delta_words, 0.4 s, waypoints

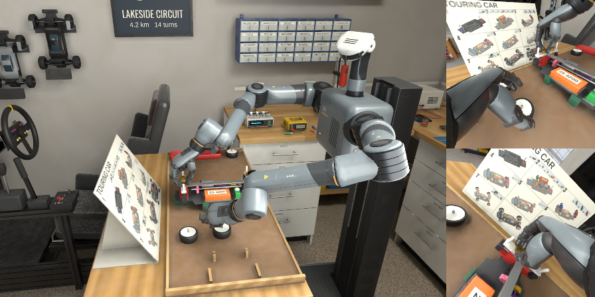R -142 623 1069, 0 100 0, -96 0 -29, 9, tips 14 33 122, 25 58 123, 6 59 123, -14 42 57. L -1 666 904, 7 82 57, 99 0 -12, 78, tips 17 1 123, 28 -94 125, 6 -94 125, -13 -40 66. Base. Camera 737, 0 41 91, 100 -1 0

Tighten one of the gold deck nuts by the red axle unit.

R left 4 away 2 cw 18 close 9t508531486i499489496m500488495r500500500 L left 1 open 1t500500501i500500500m500500500r500500500 B500500500
